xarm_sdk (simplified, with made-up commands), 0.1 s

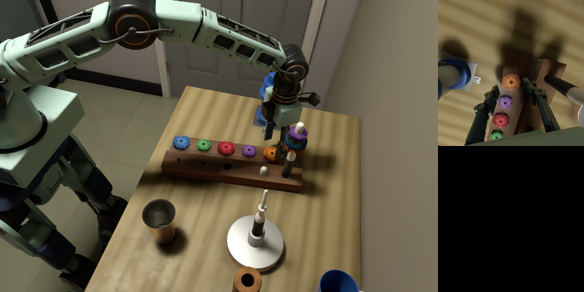R 639 266 63, 0 0 -100, 61 -79 0, 64. Base. Camera 663 -387 808, -18 61 -77, 96 30 1
arm.set_servo_cartesian([639.1, 265.7, 63.2, -179.8, -0.1, 37.5])
arm.set_gripper_position(392)
base.move(0.0, 0.0, 0.0)

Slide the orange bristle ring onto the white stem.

arm.set_servo_cartesian([639.8, 265.8, 59.4, -179.8, -0.1, 37.5])
base.move(-0.2, -0.1, 0.0)
